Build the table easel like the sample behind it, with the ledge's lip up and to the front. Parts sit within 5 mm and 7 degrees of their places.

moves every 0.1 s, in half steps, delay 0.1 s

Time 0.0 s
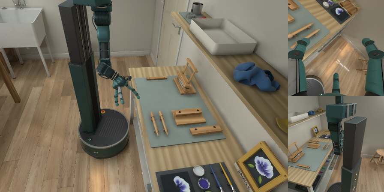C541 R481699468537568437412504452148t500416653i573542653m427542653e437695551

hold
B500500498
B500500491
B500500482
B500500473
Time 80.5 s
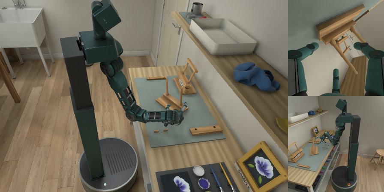C541 R571728485527528592465414537107t500439652i554531653m446531652e495722466

R530500480470484486500
R530502480470484486500
R530502480468484488500
R532500480468484488500
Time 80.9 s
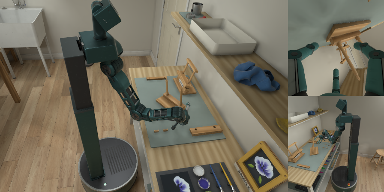C541 R577729480520546586451429550107t500439652i554531653m446531652e503718464

R532500482468484488500
R534500481468482490500
R534500481468482490500
R534502481468484490500
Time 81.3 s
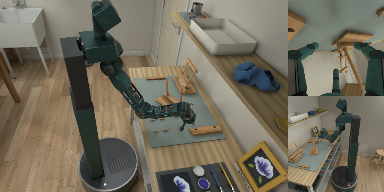C541 R584729475514564575438446557106t500439652i554531653m446531652e510713464

R534502481469484492500
R536500483469482494500
R538500483467482494500
R538502483467482494500
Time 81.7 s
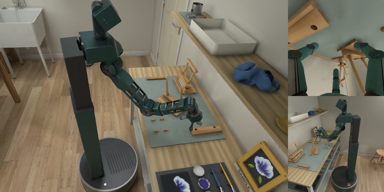C541 R590730471510578562429462559106t500439652i554531653m446531652e517707465

R538502483467482494500
R538502483467484494500
R540502482467484496500
R540502484467482498500
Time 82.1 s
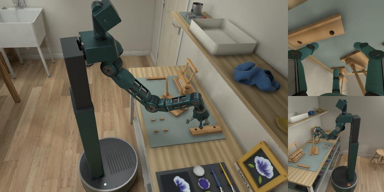C541 R600731466505592539419481555106t500439652i554531653m446531652e524701468

R542502484467482498500
R542502484467482498500
R542502484467484498500
R542502484466484499500
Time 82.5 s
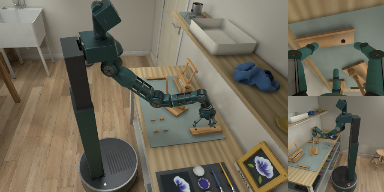C541 R609732461502599516411494546106t500439652i554531653m446531652e530694472

R540506484467484498500
R535520487471486498500
R527534490478488499500
R515538494488492500500
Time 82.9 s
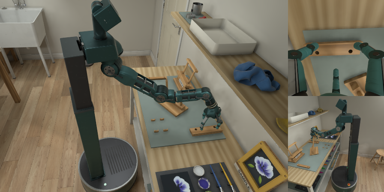C541 R617734457502600492407505535106t500439652i554531653m446531652e535687476

R508532497
R502518500498500498500
R500506500
hold
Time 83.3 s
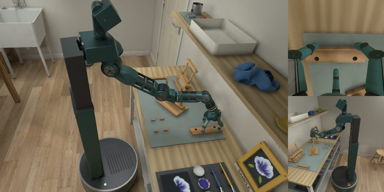C541 R620740456502599486405507532106t500439652i554531653m446531652e536685477

hold
hold
R500508500502500500500
R500518500
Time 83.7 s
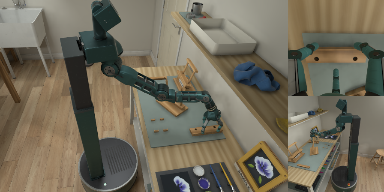C541 R620741456503599486405507532106t500439652i554531653m446531652e536686477

R500524500502500500500
R500526502
R500522502
R500516500
